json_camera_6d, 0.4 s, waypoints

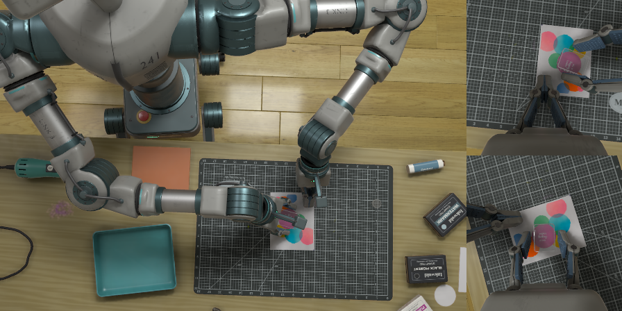R 129 152 1275, 51 24 83, -28 95 -11, 50. L 183 109 1284, 2 66 75, -100 4 -1, 0. Base. Camera 2068, 1 -11 -99
{"right": {"position": [0.129, 0.152, 1.275], "rotation": [0.815, 0.180, -0.551, -0.282, 0.953, -0.106], "gripper": 0.050}, "left": {"position": [0.183, 0.109, 1.284], "rotation": [0.040, 0.754, -0.656, -0.999, 0.042, -0.013], "gripper": 0.000}, "base": [0.000, 0.000, 0.000]}

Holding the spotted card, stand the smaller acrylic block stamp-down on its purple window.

{"right": {"position": [0.124, 0.150, 1.255], "rotation": [0.815, 0.181, -0.550, -0.282, 0.954, -0.104], "gripper": 0.049}, "left": {"position": [0.183, 0.109, 1.288], "rotation": [0.047, 0.752, -0.658, -0.999, 0.049, -0.015], "gripper": 0.000}, "base": [0.000, 0.000, 0.000]}
